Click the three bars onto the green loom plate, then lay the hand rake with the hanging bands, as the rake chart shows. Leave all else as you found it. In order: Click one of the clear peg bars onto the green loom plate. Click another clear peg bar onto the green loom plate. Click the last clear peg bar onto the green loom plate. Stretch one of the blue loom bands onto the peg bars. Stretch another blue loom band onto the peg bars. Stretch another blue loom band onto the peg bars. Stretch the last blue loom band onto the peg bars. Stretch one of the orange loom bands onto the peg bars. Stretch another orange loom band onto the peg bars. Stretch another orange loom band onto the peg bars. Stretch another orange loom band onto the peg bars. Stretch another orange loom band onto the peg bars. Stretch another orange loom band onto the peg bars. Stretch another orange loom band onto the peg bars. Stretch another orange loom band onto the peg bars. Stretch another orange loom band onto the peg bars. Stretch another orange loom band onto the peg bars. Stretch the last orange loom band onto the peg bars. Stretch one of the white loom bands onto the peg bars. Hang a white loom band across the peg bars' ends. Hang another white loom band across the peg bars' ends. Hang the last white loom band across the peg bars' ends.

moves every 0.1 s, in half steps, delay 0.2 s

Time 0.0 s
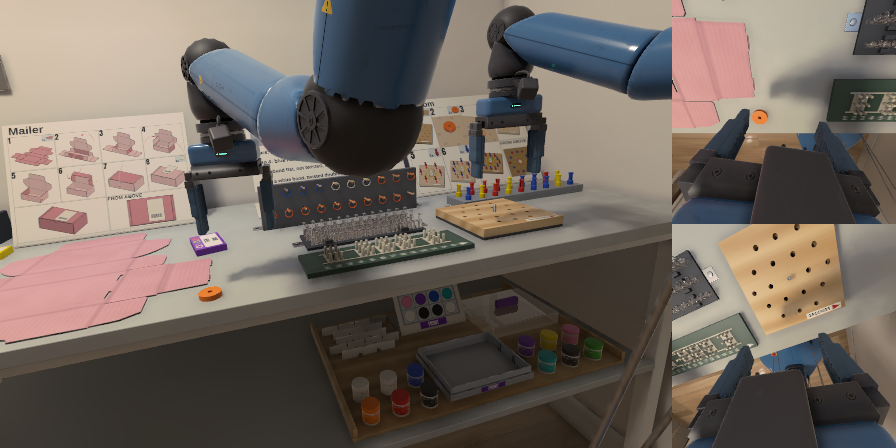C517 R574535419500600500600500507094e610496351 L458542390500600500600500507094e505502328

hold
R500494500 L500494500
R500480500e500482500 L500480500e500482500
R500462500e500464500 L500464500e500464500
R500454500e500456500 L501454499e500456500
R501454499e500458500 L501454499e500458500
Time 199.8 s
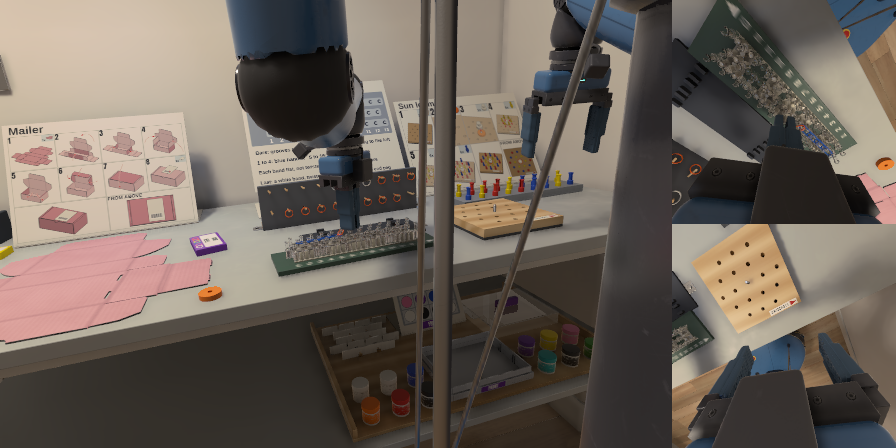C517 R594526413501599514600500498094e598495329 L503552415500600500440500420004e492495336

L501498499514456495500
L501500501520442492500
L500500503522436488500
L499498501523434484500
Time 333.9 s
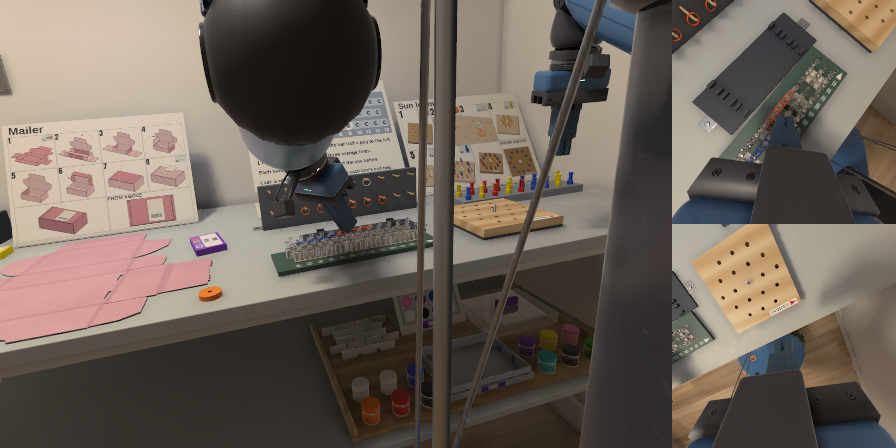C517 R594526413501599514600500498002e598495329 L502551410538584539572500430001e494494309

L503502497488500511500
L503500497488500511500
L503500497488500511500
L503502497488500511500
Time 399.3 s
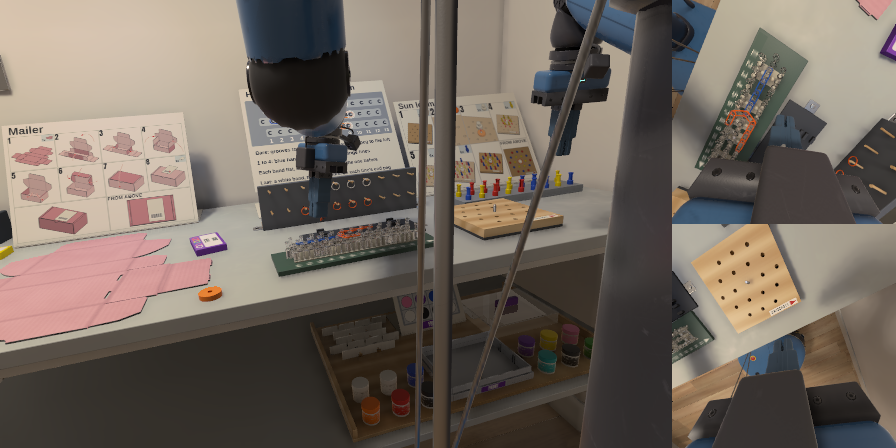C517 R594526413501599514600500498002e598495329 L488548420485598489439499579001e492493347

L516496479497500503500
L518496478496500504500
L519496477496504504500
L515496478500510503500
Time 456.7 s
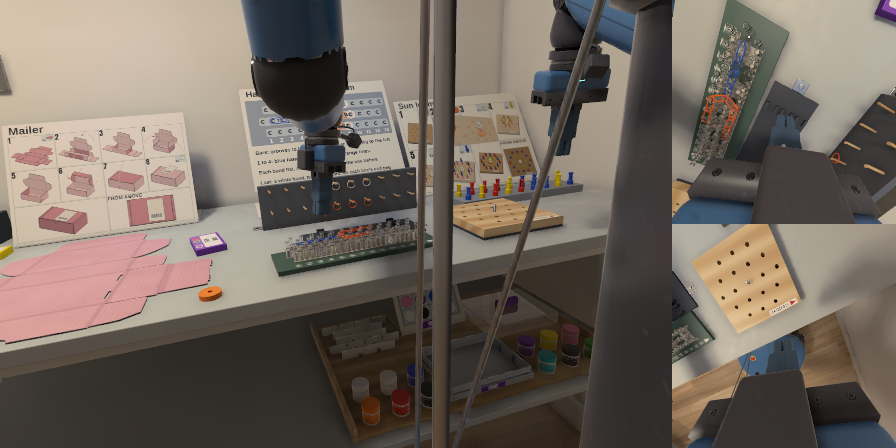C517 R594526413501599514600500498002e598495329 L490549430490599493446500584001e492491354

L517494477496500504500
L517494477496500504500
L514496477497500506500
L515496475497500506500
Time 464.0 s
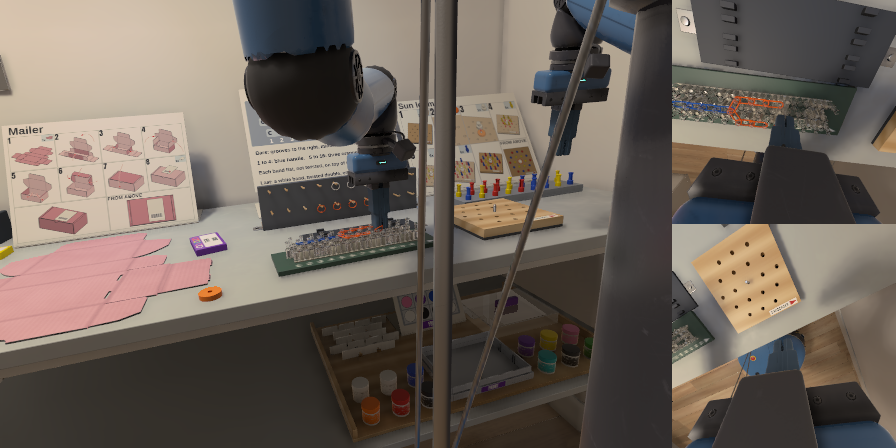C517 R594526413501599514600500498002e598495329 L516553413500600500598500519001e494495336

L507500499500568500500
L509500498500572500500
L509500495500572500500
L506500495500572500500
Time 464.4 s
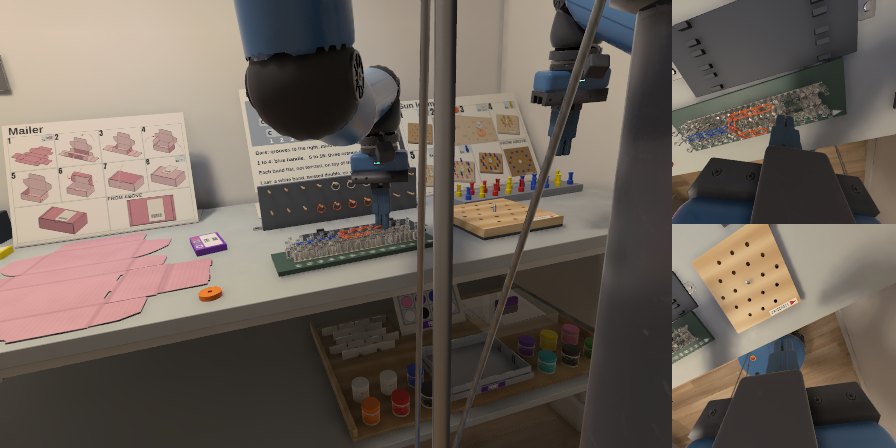C517 R594526413501599514600500498002e598495329 L517553413500600500597500475001e494495336

L506500495500572500500
L505500493499572499500
L506500492499574499500
L503500492500572500500
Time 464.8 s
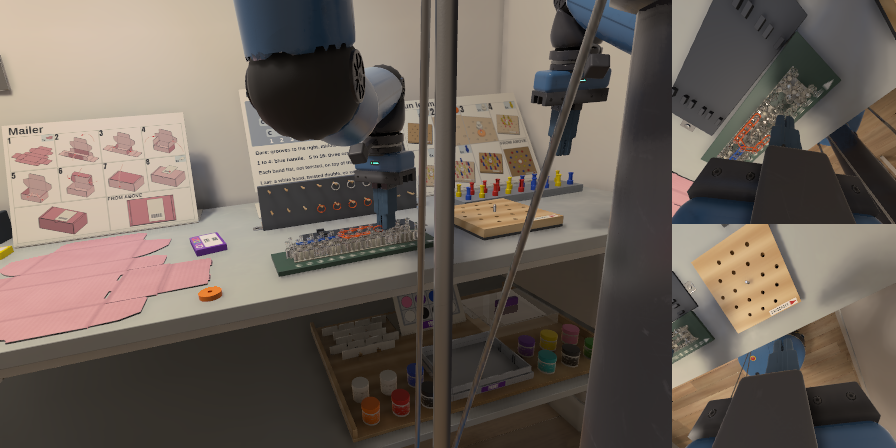C517 R594526413501599514600500498002e598495329 L519553412500600500573500432001e494495336

L502500490500572500500
L502500490500570500500
L500500492500562497500
L499500493500550494500
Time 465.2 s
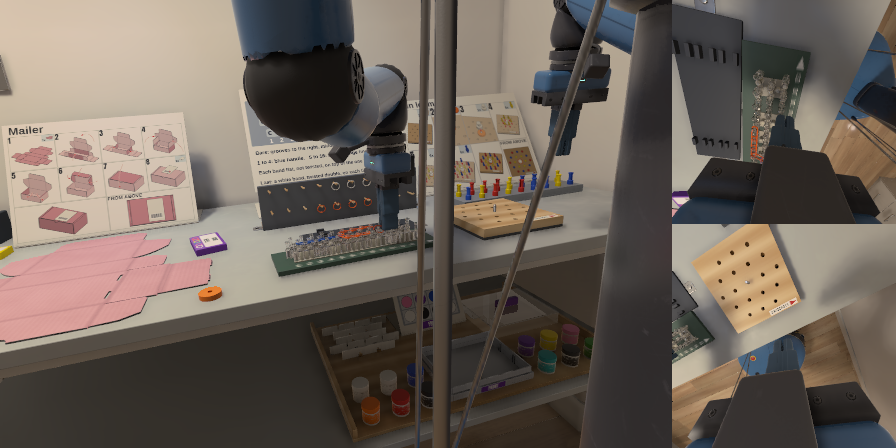C517 R594526413501599514600500498002e598495329 L520553410500600500527500404001e494495334

L499498496499528490500
L499498499496510484500
L499498501495502480500
L499500501495502480500
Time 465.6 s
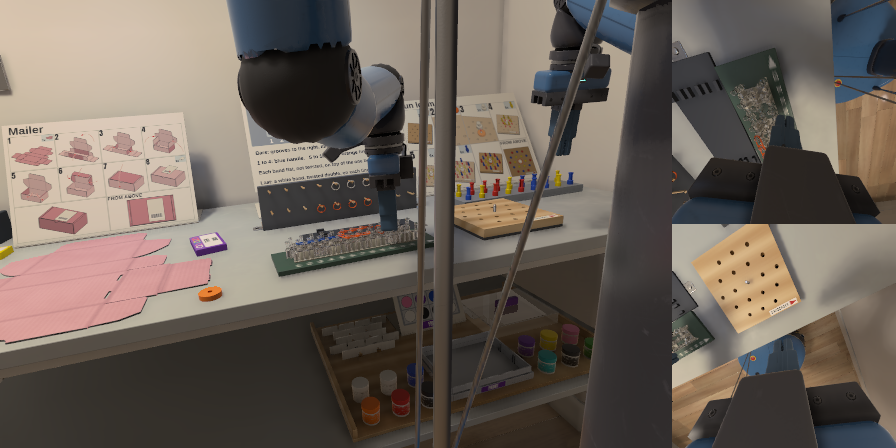C517 R594526413501599514600500498002e598495329 L520553408504600499483500401001e493495333

L500500500497502481500
L499498499498502480500
L499498499497502479500
L499500501495502480500
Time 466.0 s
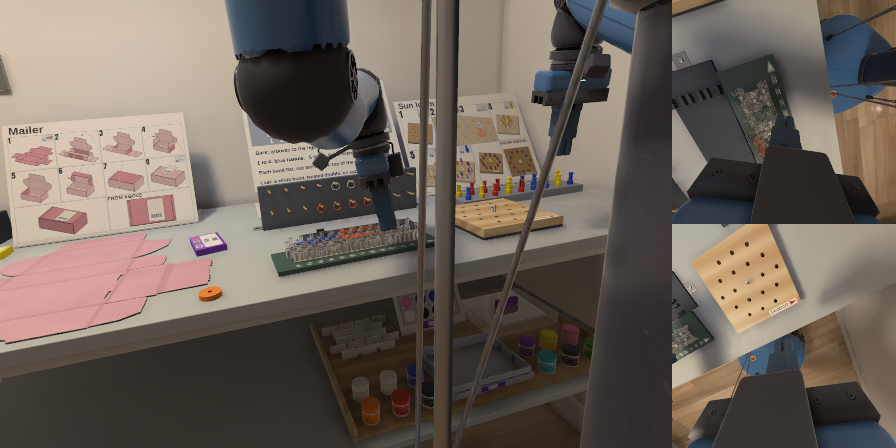C517 R594526413501599514600500498002e598495329 L520552408519598495481499402001e492495333

L499500501497502481500
L499498501497500481500
L497498500495500480500
L497500500497502481500
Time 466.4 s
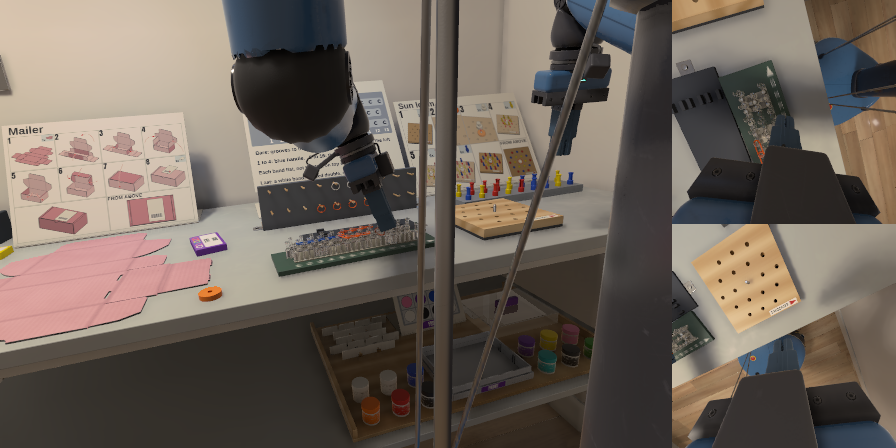C517 R594526413501599514600500498002e598495329 L519552408534594492479499402001e492495334

L497500497499502487500
L497500494499500493500
L498500491
L498500491
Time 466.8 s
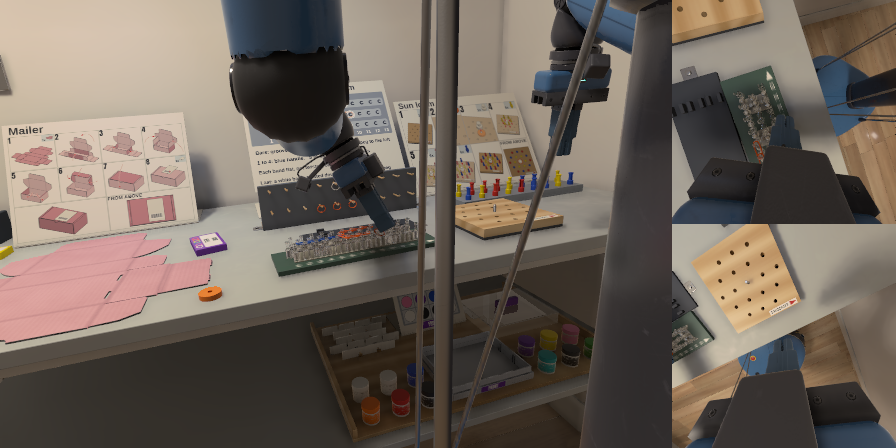C517 R594526413501599514600500498002e598495329 L519552408546588489478500402001e491495335

hold
hold
hold
L500496500
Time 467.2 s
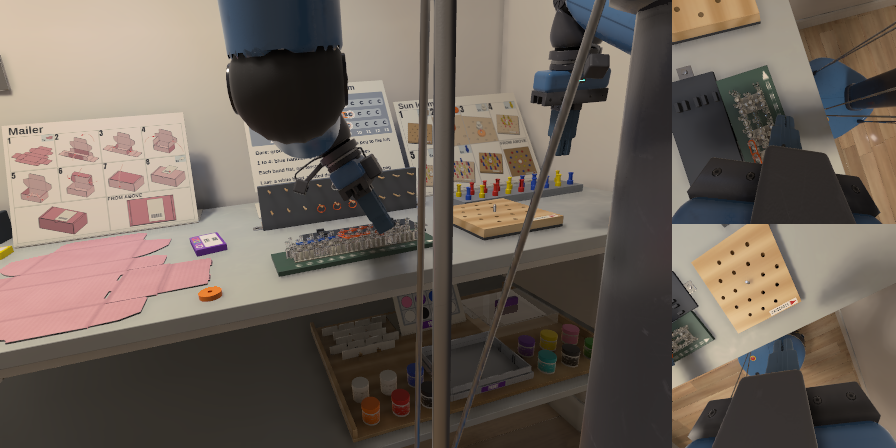C517 R594526413501599514600500498002e598495329 L518552407547587489478499402001e491495333

L500492500
L500492500
L499492501
L498494504
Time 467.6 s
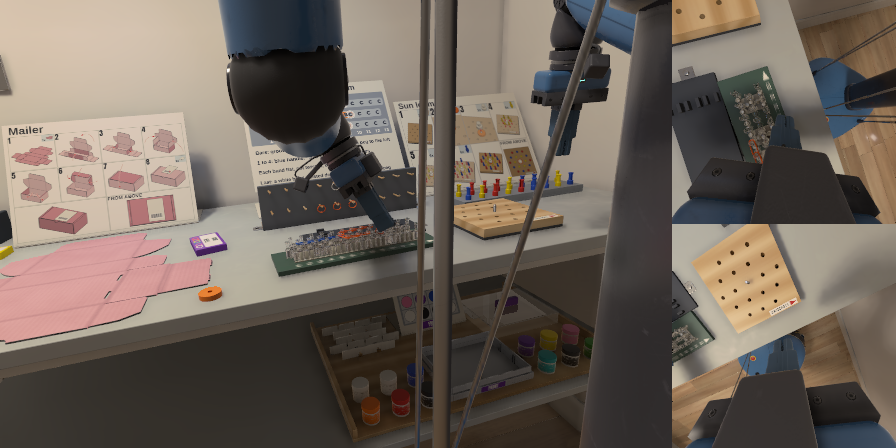C517 R594526413501599514600500498002e598495329 L519551407547588489478500402001e491495333

L498496507
L497496508
L497496508
L497494506
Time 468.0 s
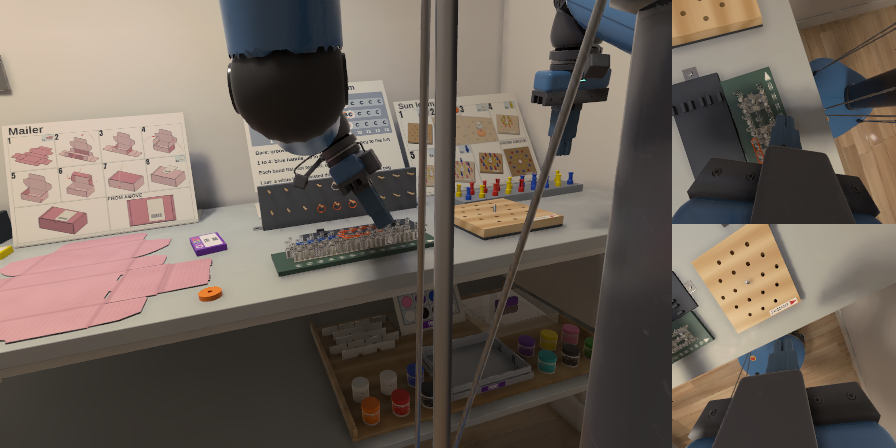C517 R594526413501599514600500498002e598495329 L518550408547588489478499402001e491495334

L498490504
L500488503
L501490501
L500490503
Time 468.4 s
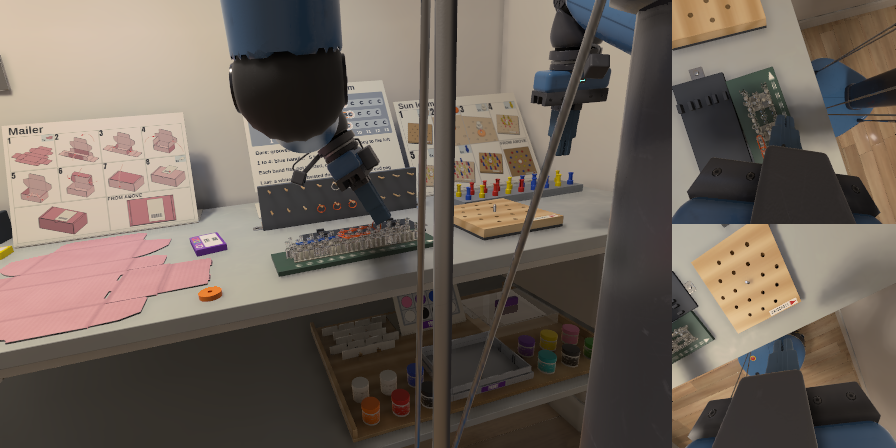C517 R594526413501599514600500498002e598495329 L518548409547588489478499402001e491495336

L499490501500496503500
L497492503498484507500
L497498503497472511500
L497502503498468513500
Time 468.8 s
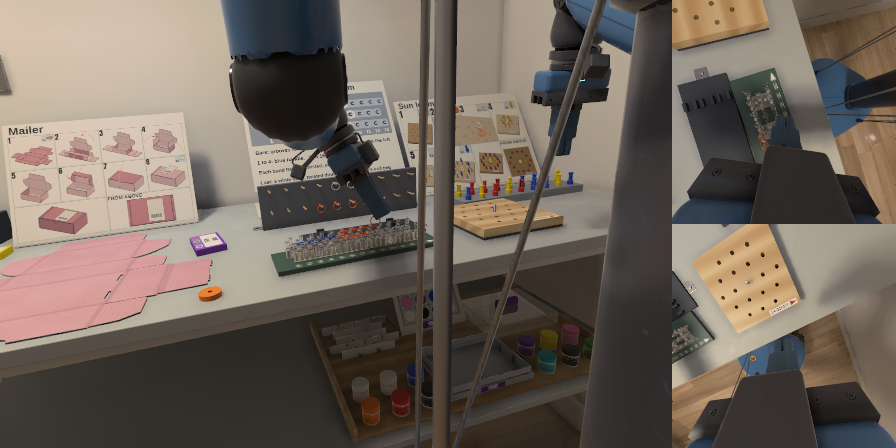C517 R594526413501599514600500498002e598495329 L517546410546588490481499402001e491495336

L497502503498466513500
L497502500498464513500
L496502501500464511500
L496500504501464510500
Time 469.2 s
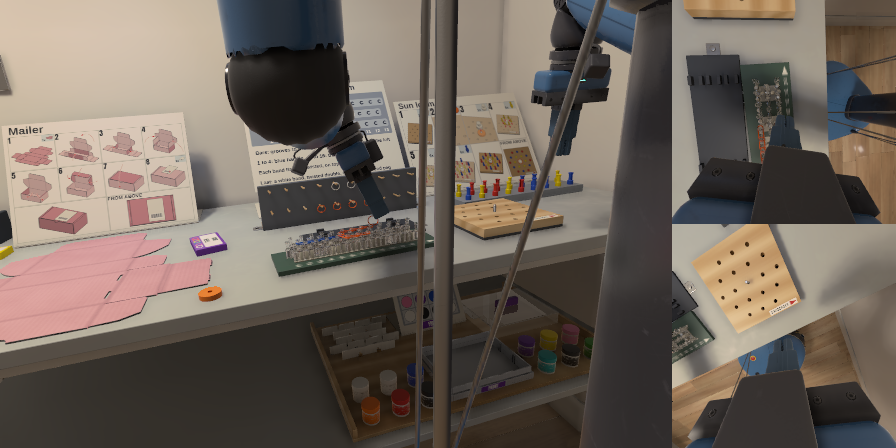C517 R594526413501599514600500498002e598495329 L517546410538592499507496400001e491495332

L494500503501464510500
L494502503500464508500
L496502501501464507500
L494500503504464507500
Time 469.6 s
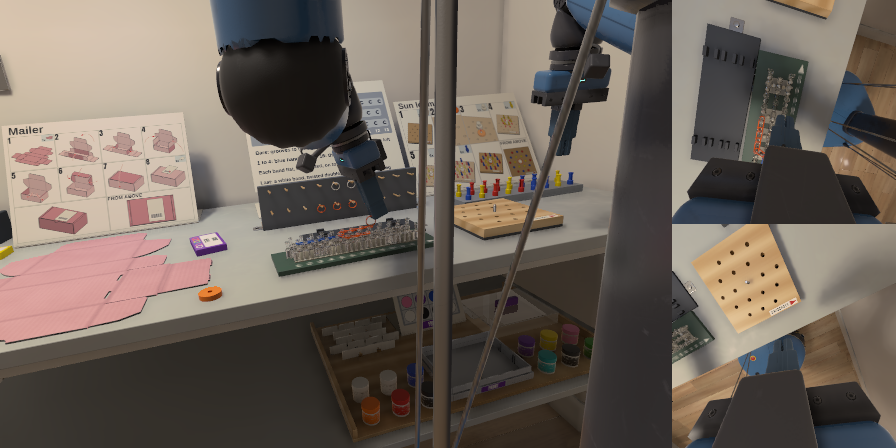C517 R594526413501599514600500498002e598495329 L516547411530595509534498406001e491495327

L494500503505464506500
L493500501504462504500
L493500498504462504500
L493500498507462505500
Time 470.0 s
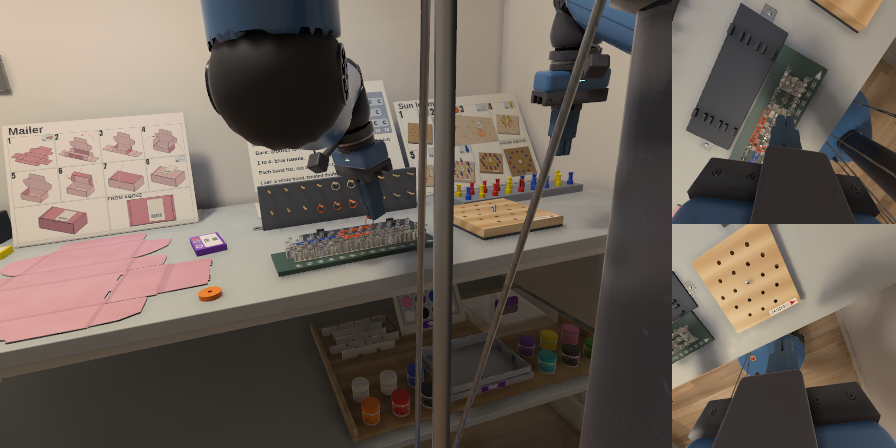C517 R594526413501599514600500498002e598495329 L515547412522596518556502417001e490495322

L493500498508464503500
L493500498510464502500
L492500497510464502500
L492498497510464499500
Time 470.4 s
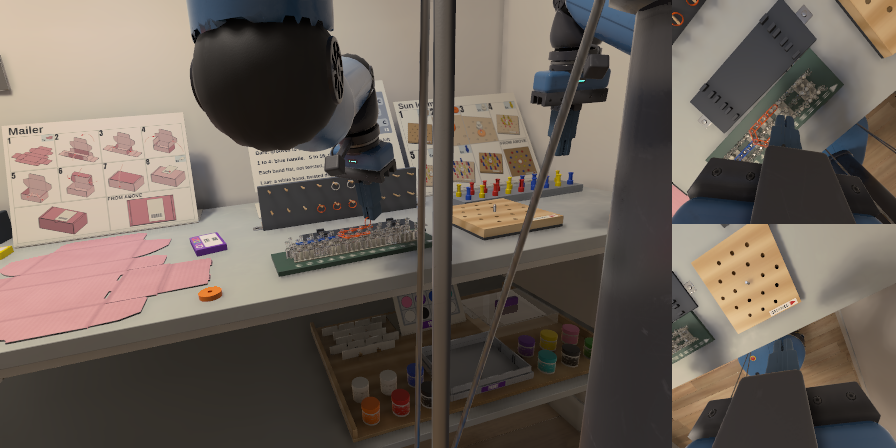C517 R594526413501599514600500498002e598495329 L513547412512595528579508440001e489495318

L493498498511464498500
L492498500513464499500
L492498500513464499500
L492498497513464496500
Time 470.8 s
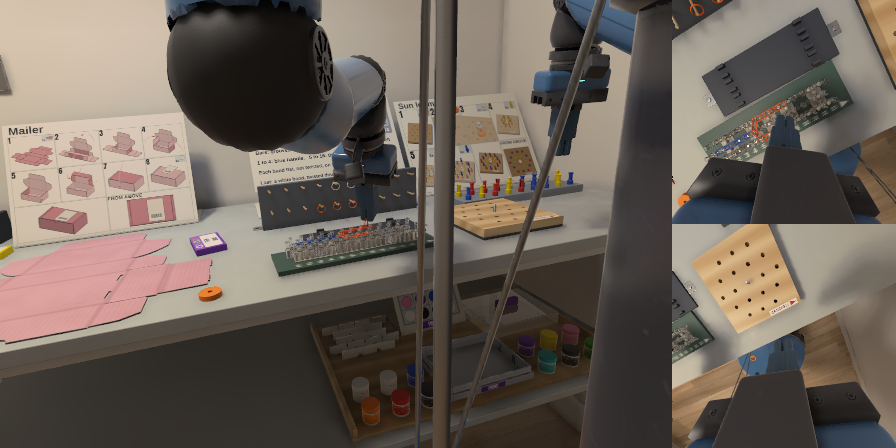C517 R594526413501599514600500498002e598495329 L511547412503592538593511464001e487494313

L493496498514466495500
L492498497516466494500
L492498497516466494500
L492498497516466494500
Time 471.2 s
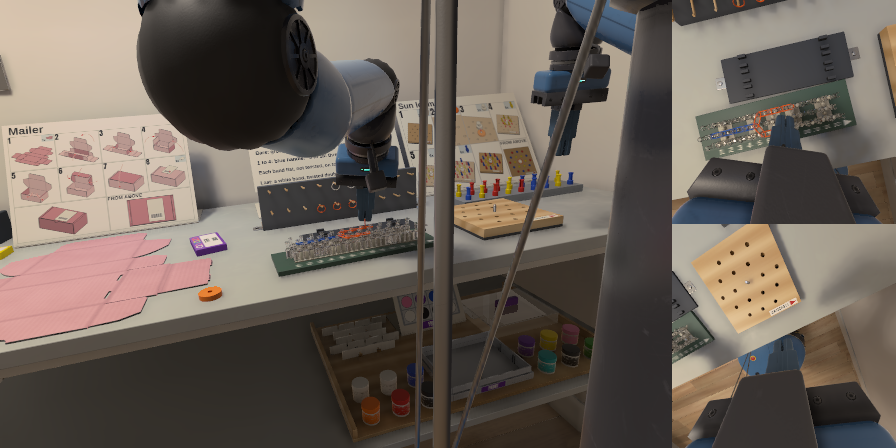C517 R594526413501599514600500498002e598495329 L509547412495588547599510492001e485494310

L492498497516466494500
L492498497517468492500
L493498495517472492500
L496500498512484495500
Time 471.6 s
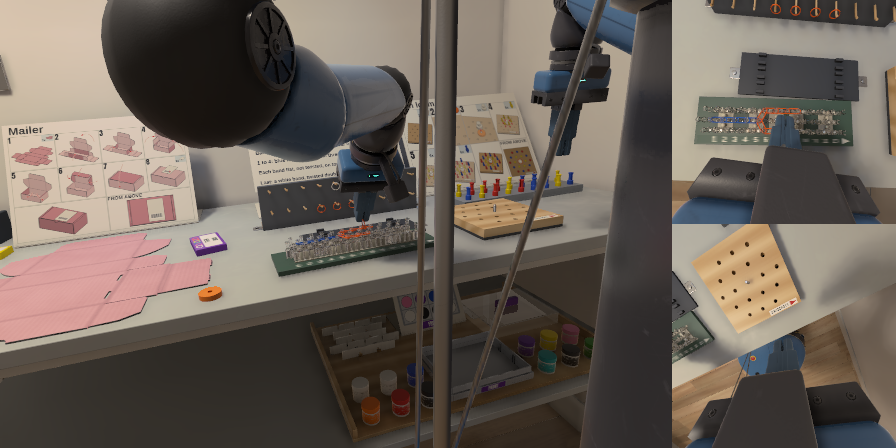C517 R594526413501599514600500498002e598495329 L508546411486582555598504519001e482493307

L499500499
L500500500500498500500
hold
hold
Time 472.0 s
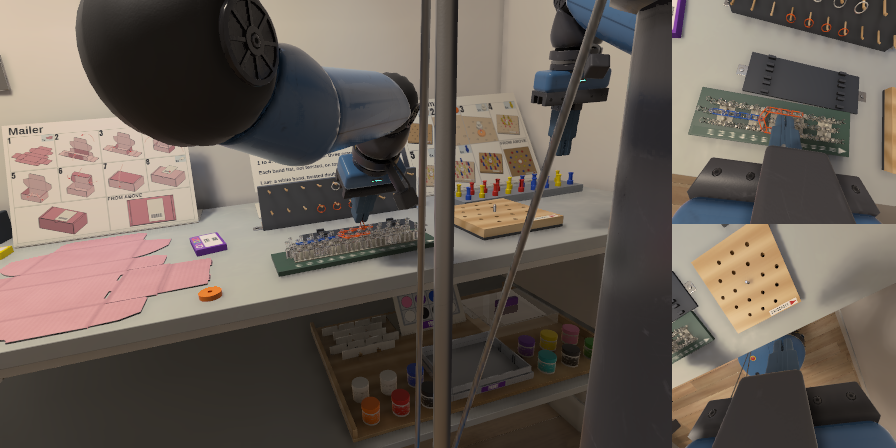C517 R594526413501599514600500498002e598495329 L507546411482579559596500529001e480492305

hold
hold
L499506501
L499512501503500500500
L500514500
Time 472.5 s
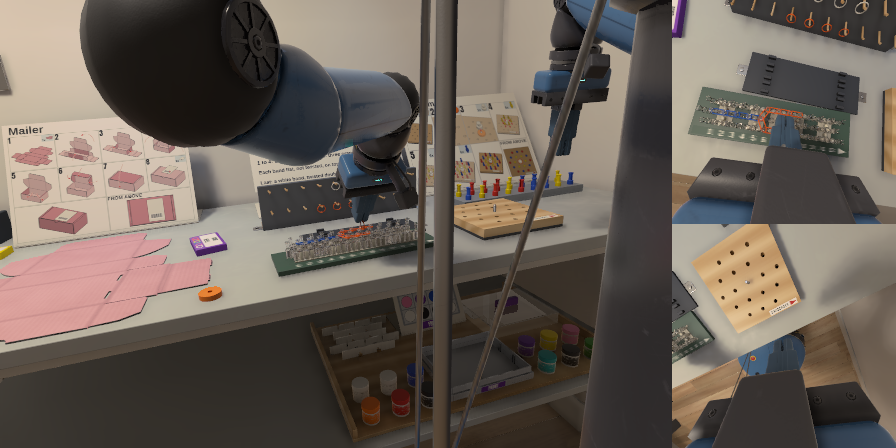C517 R594526413501599514600500498002e598495329 L507546411482579559596500529001e480492306

L501516499501500501500
L504510502
L507508505
L508504503
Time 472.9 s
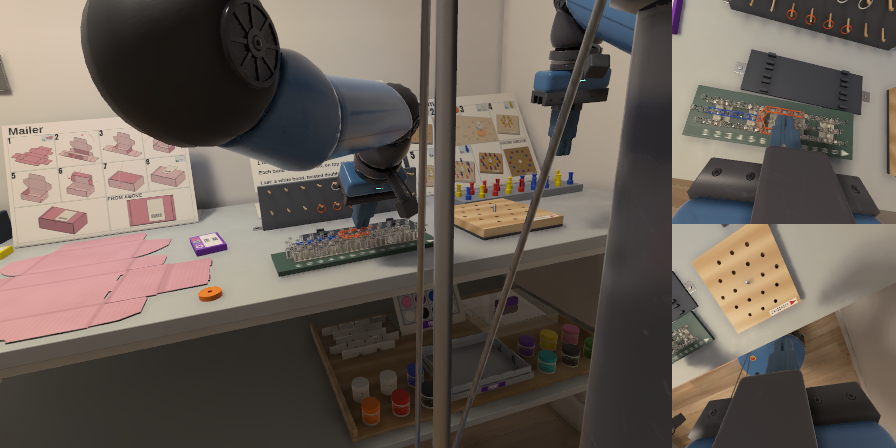C517 R594526413501599514600500498002e598495329 L507549411482578560596500529001e480492306

L510502502497500500500
L511500503496500498500
L513500505496500498500
L513500505494500497500
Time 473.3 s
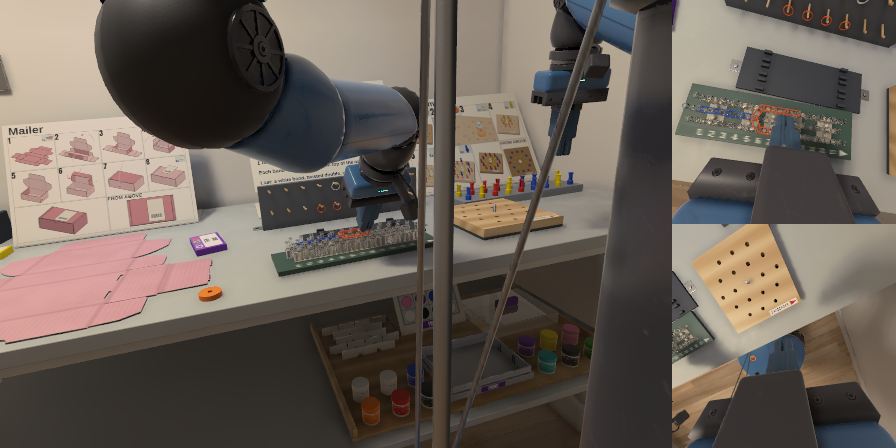C517 R594526413501599514600500498002e598495329 L509550412482579559596500529001e481493308

L510500505493500498500
L508500503490500498500
L507500505487500495500
L505500506485500495500
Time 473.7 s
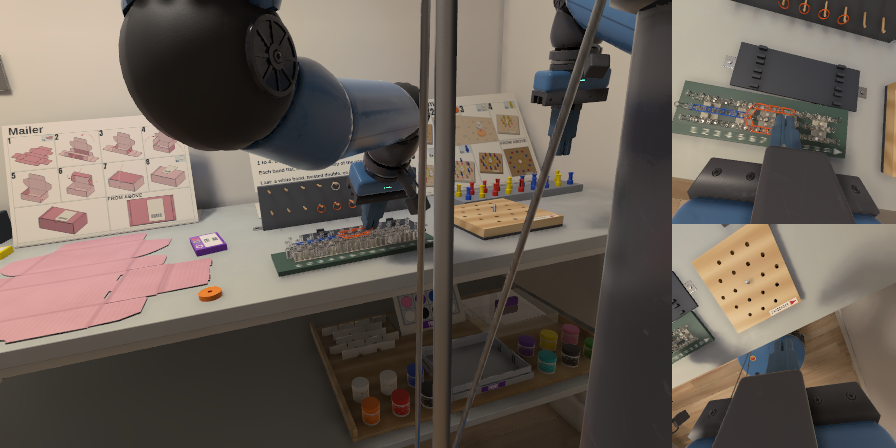C517 R594526413501599514600500498002e598495329 L511551413483581556596500529001e482493311

L503502503483500494500
L504502502483500494500
L503500500485500495500
L501500501485500495500
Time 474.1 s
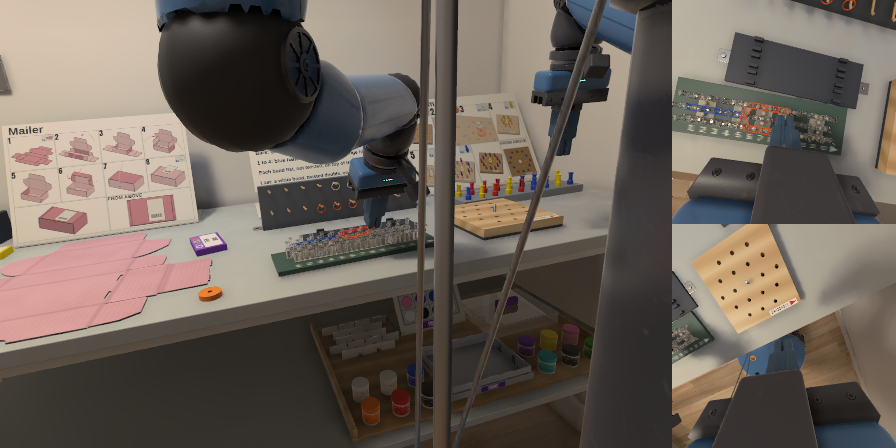C517 R594526413501599514600500498002e598495329 L512551414486588545596500529001e485494315

L501502501485500495500
L504502502485500495500
L504502502483500496500
L504502502485500495500
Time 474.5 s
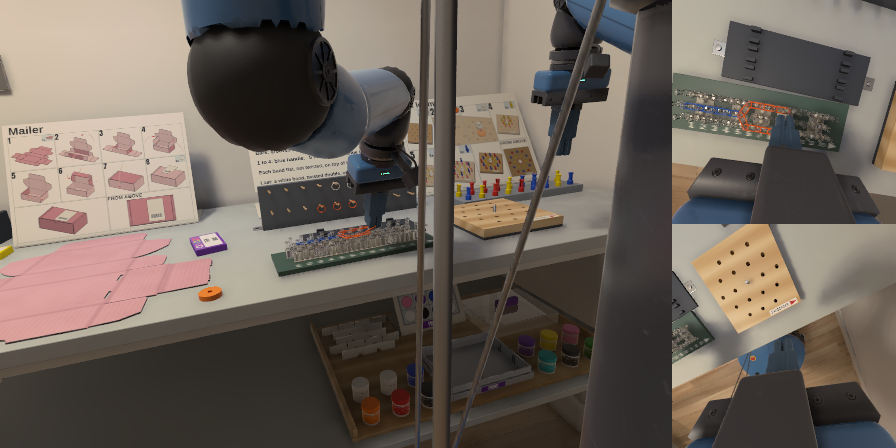C517 R594526413501599514600500498002e598495329 L513551414489593536596500529001e488495319

L504502502485500495500
L504502502483500494500
L503502503483500494500
L503500503485500495500
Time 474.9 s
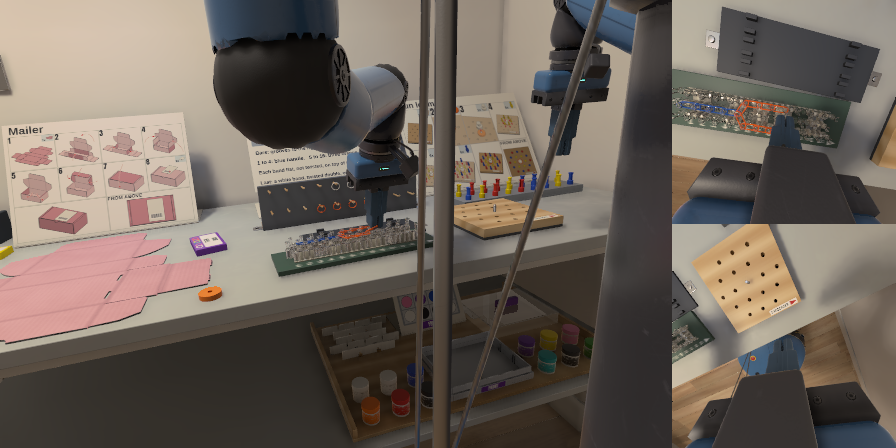C517 R594526413501599514600500498002e598495329 L514552414493597523596500529001e491495325

L504500502485500495500
L504502502485500495500
L503502500485500495500
L503502500486500497500
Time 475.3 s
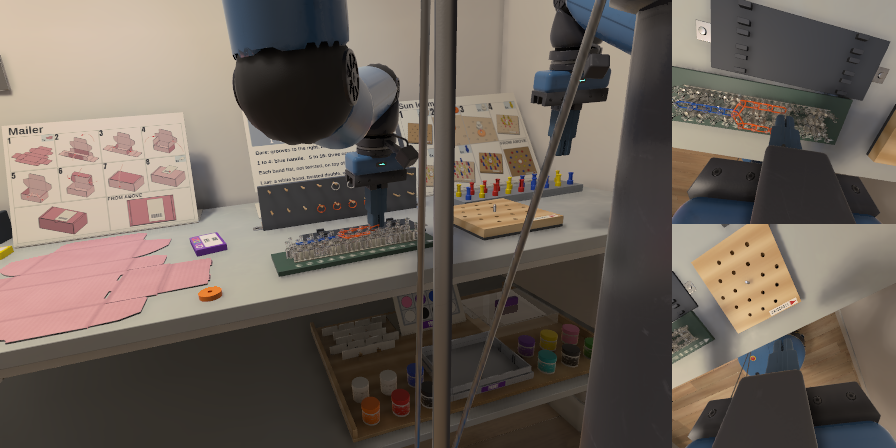C517 R594526413501599514600500498002e598495329 L514552415497599512596500529001e493495331

L503500500489500497500
L503500494493500498500
L503502492
L505502490500506500500
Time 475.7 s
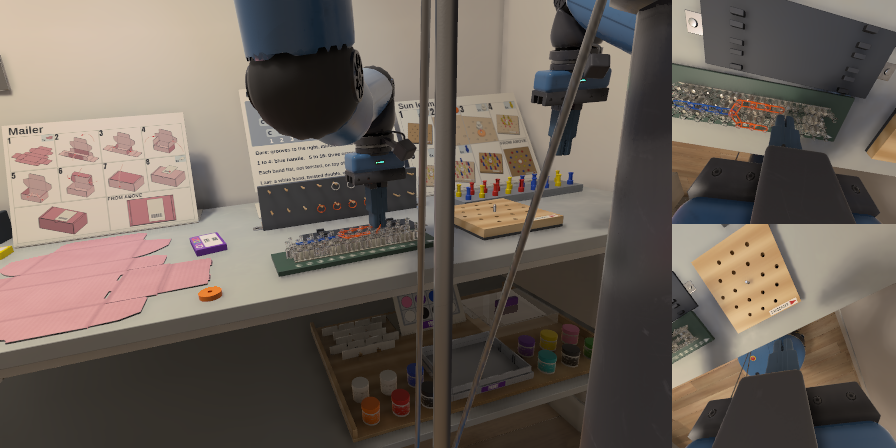C517 R594526413501599514600500498002e598495329 L515553415500600501596500529001e494495337

L505500490501512499500
L505500493500524500500
L504500496500536500500
L504500499500550500500
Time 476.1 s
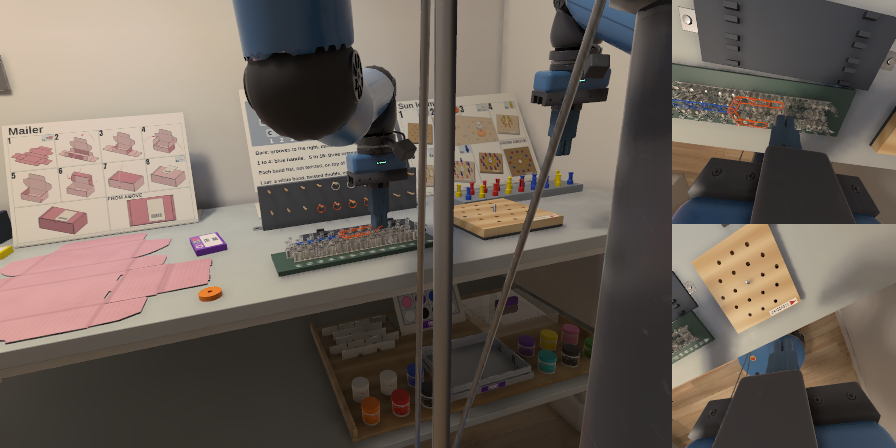C517 R594526413501599514600500498002e598495329 L516553413500600500597500522001e494495336

L506500500500562500500
L507500499500568500500
L509500498500572500500
L509500498500572500500
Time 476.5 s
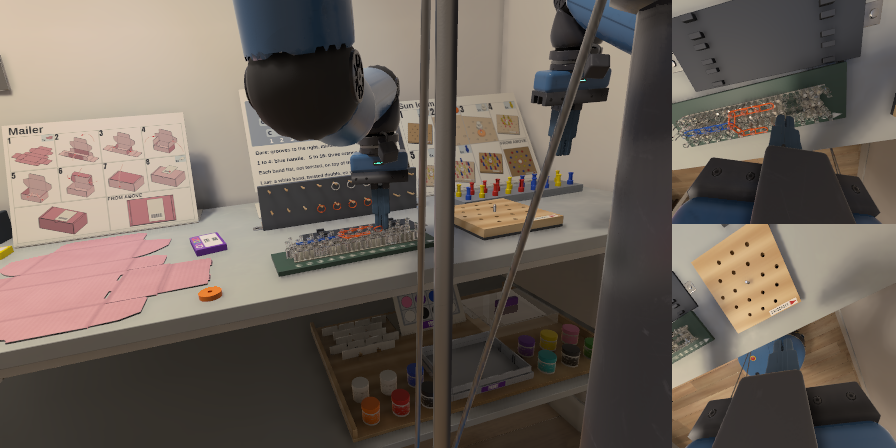C517 R594526413501599514600500498002e598495329 L517553413500600500599500488001e494495336

L507500496500572500500
L506500495500572500500
L505500493500572500500
L503500492500572500500
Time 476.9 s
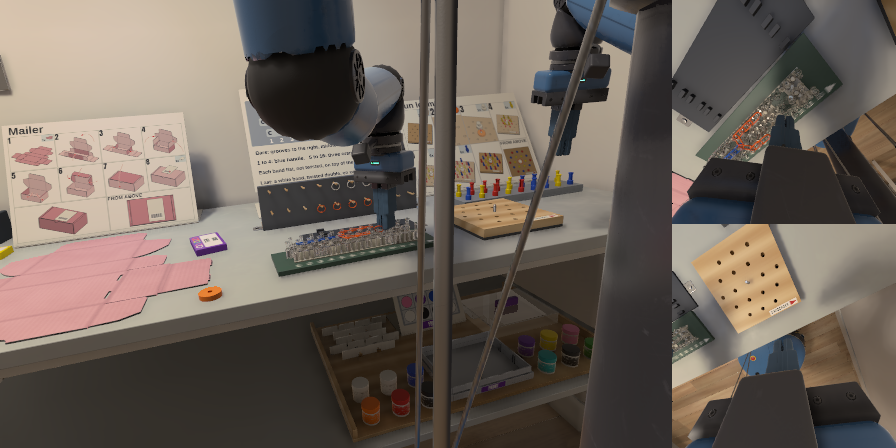C517 R594526413501599514600500498002e598495329 L519553412500600500573500432001e494495336

L503500492500572500500
L502500490500572500500
L502500490500570500500
L500500492499562499500
